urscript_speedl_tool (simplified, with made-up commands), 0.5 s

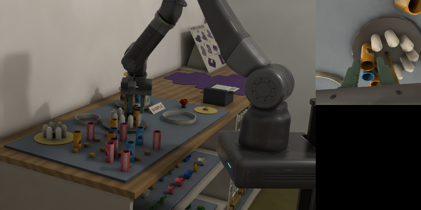R -53 508 1671, 2 97 23, -100 0 6, 31. Base. Camera 595, 1 28 96, 100 -5 0

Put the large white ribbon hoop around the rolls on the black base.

speedl(in_tool([-0.031, -0.005, -0.107, 0.08, 0.03, 0.36]), a=5)
rq_move(219)
set_base([0.000, 0.000, 0.000])
